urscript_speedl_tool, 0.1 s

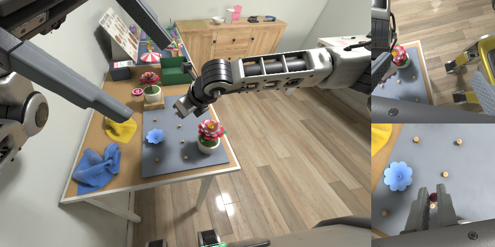R -11 341 344, -37 85 37, 71 0 70, 12. L -47 75 146, 65 76 -3, -24 17 -96, 110. Base. Camera 494, 0 76 65, 100 0 0

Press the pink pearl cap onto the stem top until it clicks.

speedl(in_tool([-0.135, 0.096, -0.146, -0.07, 0.00, 0.05]), a=5) # right
rq_move(254) # right
speedl(in_tool([0.000, 0.000, 0.000, 0.00, 0.00, 0.00]), a=5) # left
rq_move(0) # left
set_base([0.000, 0.000, 0.00])
